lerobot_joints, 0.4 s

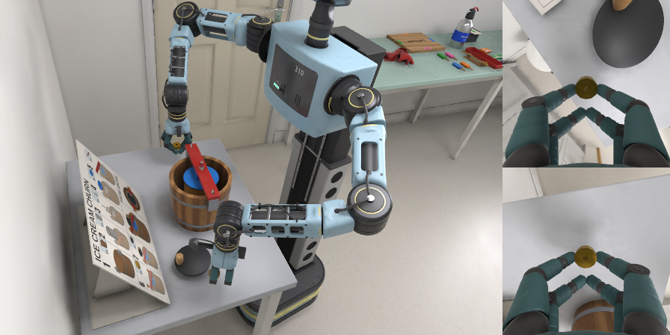R joints 86 63 -117 121 71 -65 -100, 367 -242 75, 0 0 -100, -95 30 0, 24, tips 18 -21 131, 19 19 130, -19 7 126, -19 -7 126. L joints 60 55 -80 94 72 -76 91, 474 281 72, 1 0 -100, -63 -78 0, 24, tips 19 20 130, 19 -20 130, -19 -7 126, -19 7 127. Torso joints 771. Base. Camera 797 737 952, -47 -59 -66, -84 53 12
{"right_j1.pos": 85.6, "right_j2.pos": 63.2, "right_j3.pos": -117.3, "right_j4.pos": 120.6, "right_j5.pos": 71.0, "right_j6.pos": -64.5, "right_j7.pos": -100.2, "right_grip.pos": 21, "right_thumb_x.pos": 18.3, "right_thumb_y.pos": -20.7, "right_thumb_z.pos": 130.6, "right_index_x.pos": 18.6, "right_index_y.pos": 19.4, "right_index_z.pos": 130.2, "right_middle_x.pos": -18.6, "right_middle_y.pos": 7.2, "right_middle_z.pos": 126.4, "right_ring_x.pos": -18.6, "right_ring_y.pos": -7.3, "right_ring_z.pos": 126.3, "left_j1.pos": 60.0, "left_j2.pos": 55.5, "left_j3.pos": -80.3, "left_j4.pos": 94.2, "left_j5.pos": 71.6, "left_j6.pos": -75.8, "left_j7.pos": 90.7, "left_grip.pos": 21, "left_thumb_x.pos": 18.9, "left_thumb_y.pos": 20.0, "left_thumb_z.pos": 130.0, "left_index_x.pos": 18.6, "left_index_y.pos": -19.8, "left_index_z.pos": 129.9, "left_middle_x.pos": -18.6, "left_middle_y.pos": -7.2, "left_middle_z.pos": 126.2, "left_ring_x.pos": -18.6, "left_ring_y.pos": 7.0, "left_ring_z.pos": 126.5, "t1.pos": 770.9, "forward.pos": 0.0, "left.pos": 0.0, "turn_left.pos": 0.0}

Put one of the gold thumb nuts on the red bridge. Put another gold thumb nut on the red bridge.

{"right_j1.pos": 97.7, "right_j2.pos": 56.9, "right_j3.pos": -110.1, "right_j4.pos": 128.2, "right_j5.pos": 84.7, "right_j6.pos": -76.5, "right_j7.pos": -116.2, "right_grip.pos": 8, "right_thumb_x.pos": 18.3, "right_thumb_y.pos": -11.0, "right_thumb_z.pos": 127.9, "right_index_x.pos": 18.6, "right_index_y.pos": 5.0, "right_index_z.pos": 125.4, "right_middle_x.pos": -18.6, "right_middle_y.pos": 6.0, "right_middle_z.pos": 125.9, "right_ring_x.pos": -18.6, "right_ring_y.pos": -6.6, "right_ring_z.pos": 126.2, "left_j1.pos": 67.0, "left_j2.pos": 57.2, "left_j3.pos": -74.6, "left_j4.pos": 106.6, "left_j5.pos": 77.2, "left_j6.pos": -89.4, "left_j7.pos": 105.3, "left_grip.pos": 8, "left_thumb_x.pos": 18.9, "left_thumb_y.pos": 10.4, "left_thumb_z.pos": 127.0, "left_index_x.pos": 18.6, "left_index_y.pos": -4.6, "left_index_z.pos": 124.8, "left_middle_x.pos": -18.6, "left_middle_y.pos": -5.5, "left_middle_z.pos": 125.5, "left_ring_x.pos": -18.6, "left_ring_y.pos": 5.6, "left_ring_z.pos": 126.1, "t1.pos": 771.4, "forward.pos": 0.2, "left.pos": 0.2, "turn_left.pos": 0.0}
